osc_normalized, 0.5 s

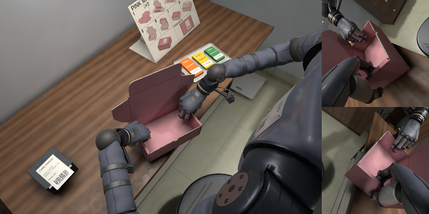R 377 -111 821, 9 2 -100, 25 97 4, 5, tips 16 38 124, 23 58 125, 5 57 123, -10 44 54, -22 42 51. L 458 113 839, 26 -9 -96, 30 95 0, 23, tips 15 -29 124, 24 -67 125, 6 -66 125, -10 -40 66, -21 -39 60. Base. Camera 136 355 1648, 36 -43 -83, -78 -63 -2

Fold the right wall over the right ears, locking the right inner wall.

[0.021, 0.016, 0.072, -0.047, 0.000, 0.004, 1.00, 0.000, 0.000, 0.000, 0.002, -0.006, -0.005, 0.000, 0.000, 0.000, 0.000, 0.000, 0.000, 0.000, 0.000, 0.000, 0.049, -0.011, 0.000, 0.000, -0.003, -0.044, 0.86, 0.001, -0.036, 0.000, 0.000, 0.046, 0.000, 0.000, 0.048, 0.001, 0.000, 0.000, 0.000, 0.000, 0.000, 0.000, 0.000, 0.000, 0.000]
